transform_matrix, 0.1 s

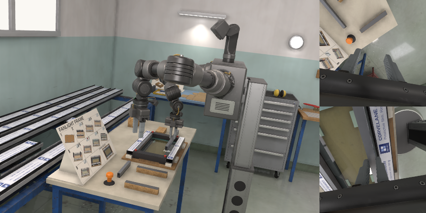R 316 -118 931, 0 0 -100, -100 4 0, 15. L 396 441 1126, 0 0 -100, -65 76 0, 54. Base. Camera 64 1695 1593, 19 -95 -25, -97 -22 11
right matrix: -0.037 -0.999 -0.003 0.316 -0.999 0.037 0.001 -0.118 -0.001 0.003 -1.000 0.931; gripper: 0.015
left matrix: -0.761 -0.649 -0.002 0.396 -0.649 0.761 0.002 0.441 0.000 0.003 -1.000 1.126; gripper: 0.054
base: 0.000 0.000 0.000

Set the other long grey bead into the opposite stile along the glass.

right matrix: -0.036 -0.999 -0.002 0.312 -0.999 0.036 0.003 -0.108 -0.003 0.002 -1.000 0.918; gripper: 0.000
left matrix: -0.761 -0.649 -0.002 0.396 -0.649 0.761 0.001 0.441 0.001 0.003 -1.000 1.126
